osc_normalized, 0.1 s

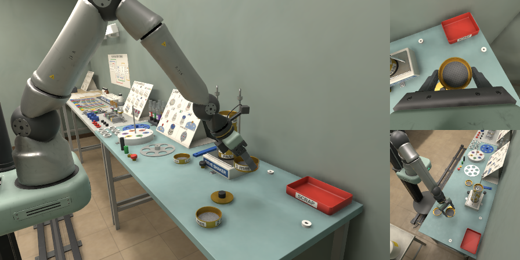R 573 -260 166, 55 -16 -82, -29 -96 0, 79. Base. Camera 44 -810 500, 51 81 -29, 84 -54 -3

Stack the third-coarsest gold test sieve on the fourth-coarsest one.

[0.015, 0.130, 0.069, 0.005, 0.001, 0.044, -0.24, 0.000, 0.000, 0.000]
